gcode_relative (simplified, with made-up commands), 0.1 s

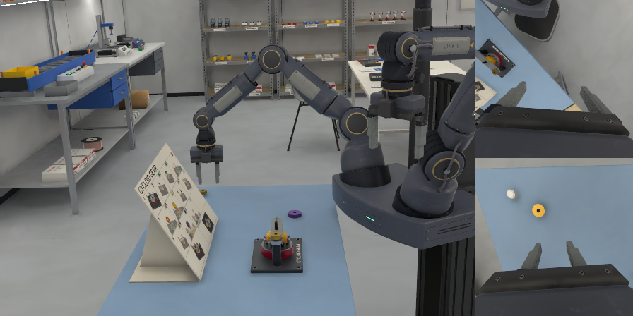R 472 -496 79, -1 0 -100, -92 40 1, 50. L 311 349 383, 0 0 -100, -31 95 0, 110. Base. Camera 1111 1427 775, -35 -89 -29, -92 38 -5

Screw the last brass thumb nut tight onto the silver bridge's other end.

T1 G91 G1 X-0.6 Y-18.7 Z-5.3 A-0.2 B0.0 C3.1 S50.0
